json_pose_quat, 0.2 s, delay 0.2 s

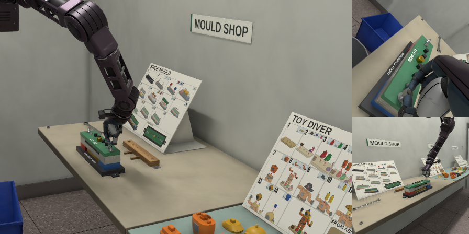R 264 -363 96, 0 0 -100, 25 97 0, 3, tips 15 27 90, 16 49 92, 5 38 54, -8 35 49, -18 34 44. Base. Camera -592 -1534 594, 67 69 -27, 72 -69 4
{"arm": {"position": [0.264, -0.363, 0.096], "rotation": [0.002, 0.126, 0.992, 0.001], "gripper": 0.003, "thumb": [0.015, 0.027, 0.090], "index": [0.016, 0.049, 0.092], "middle": [0.005, 0.038, 0.054], "ring": [-0.008, 0.035, 0.049], "little": [-0.018, 0.034, 0.044]}, "base": [0.000, 0.000, 0.000]}

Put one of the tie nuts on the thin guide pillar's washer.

{"arm": {"position": [0.270, -0.359, 0.090], "rotation": [0.002, 0.125, 0.992, 0.025], "gripper": 0.001, "thumb": [0.015, 0.031, 0.089], "index": [0.016, 0.045, 0.090], "ring": [-0.008, 0.035, 0.048]}}
